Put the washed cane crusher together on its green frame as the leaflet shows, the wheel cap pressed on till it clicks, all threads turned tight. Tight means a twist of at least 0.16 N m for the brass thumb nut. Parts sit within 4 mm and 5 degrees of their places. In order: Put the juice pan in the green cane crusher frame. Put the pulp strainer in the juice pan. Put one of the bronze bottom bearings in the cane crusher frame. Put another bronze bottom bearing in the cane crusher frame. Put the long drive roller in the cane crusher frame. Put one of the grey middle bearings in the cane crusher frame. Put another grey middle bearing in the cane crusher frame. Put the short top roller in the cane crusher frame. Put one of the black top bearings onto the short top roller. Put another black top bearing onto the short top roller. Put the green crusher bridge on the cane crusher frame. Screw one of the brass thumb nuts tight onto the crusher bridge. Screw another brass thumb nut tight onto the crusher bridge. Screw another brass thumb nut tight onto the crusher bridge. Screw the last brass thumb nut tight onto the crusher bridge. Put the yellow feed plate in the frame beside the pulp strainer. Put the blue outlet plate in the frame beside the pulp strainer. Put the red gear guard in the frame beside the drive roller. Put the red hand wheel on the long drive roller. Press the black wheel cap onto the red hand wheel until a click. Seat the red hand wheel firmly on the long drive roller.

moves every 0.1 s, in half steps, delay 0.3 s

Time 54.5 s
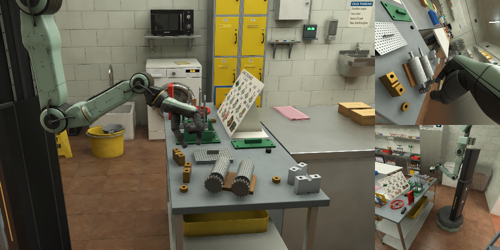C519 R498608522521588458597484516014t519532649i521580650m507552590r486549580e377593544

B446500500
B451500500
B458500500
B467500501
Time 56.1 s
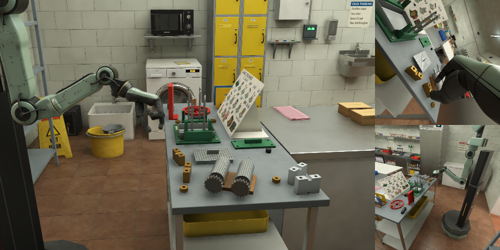C519 R469608560527588462594484531014t519532649i521580650m507552590r486549580e346593563

B516501562
B515501559
B514501555
B512501549
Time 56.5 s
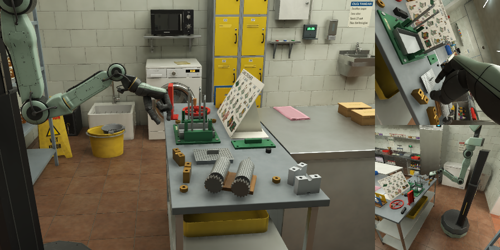C519 R475608589535588469585484550014t519532649i521580650m507552590r486549580e355593566

B511501541
B508500532
B506500523
R500500498 B503500514
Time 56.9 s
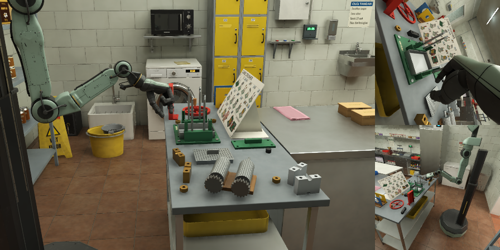C519 R476608610539588474577484562014t519532649i521580650m507552590r486549580e361593569

R501500496
hold
hold
hold
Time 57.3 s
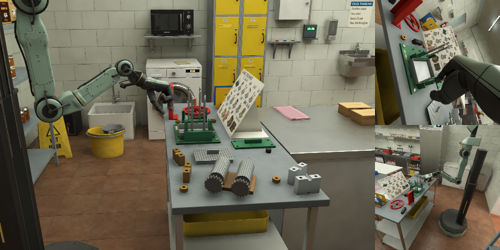C519 R476608616540588476574484565014t519532649i521580650m507552590r486549580e362593570

hold
R512498490498496500500
R524496476498492500500
R539498464496484499500
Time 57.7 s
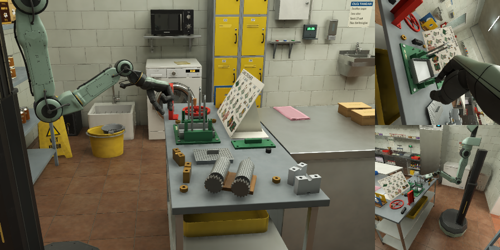C519 R476608616540588476574484565014t519532649i521580650m507552590r486549580e362593570

R550500454492478497500
R558508445490472496500
R558518443490468496500
R558524445490466496500
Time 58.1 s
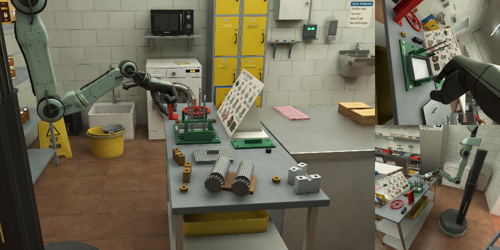C519 R484608609544587478566486574014t519532649i521580650m507552590r486549580e366593571

R555526449490464496500
R555524451492464497500
R555524453492464497500
R556524455492464497500
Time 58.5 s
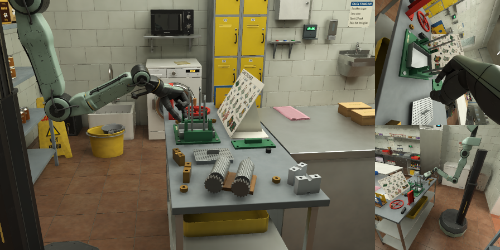C519 R497613597551585484544490589014t519532649i521580650m507552590r486549580e377592571

R560524456493464495500
R565524452493466495500
R565526452493466495500
R560530455493470495500
